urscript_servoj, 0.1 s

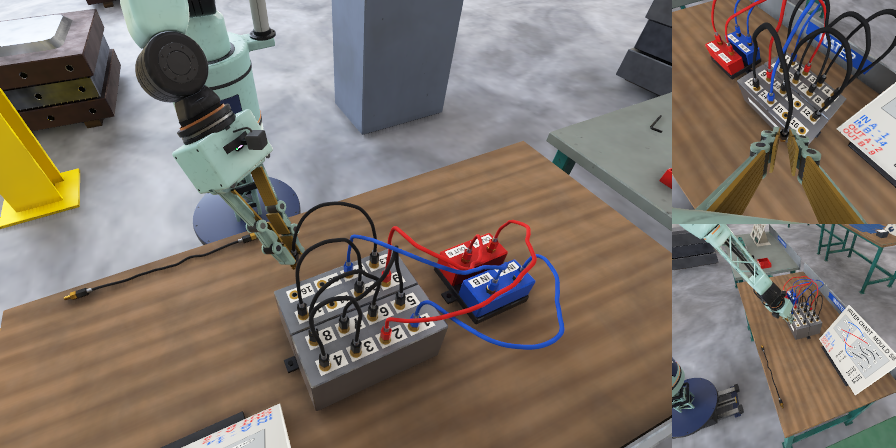R joints 9 39 108 66 21 -107, 901 -27 171, 43 26 -87, 59 -80 5, 16. Torso joints 153. Base. Camera 1355 -116 721, -63 26 -73, 41 91 -3
servoj([0.1567, 0.6847, 1.8911, 1.1600, 0.3609, -1.8719])
rq_move(231)
set_torso([0.153])
set_base([0.000, 0.000, 0.0000])

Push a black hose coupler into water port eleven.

servoj([0.1160, 0.6739, 1.9016, 1.4675, 0.2865, -1.9700])
rq_move(255)
set_base([0.000, 0.000, -0.0002])
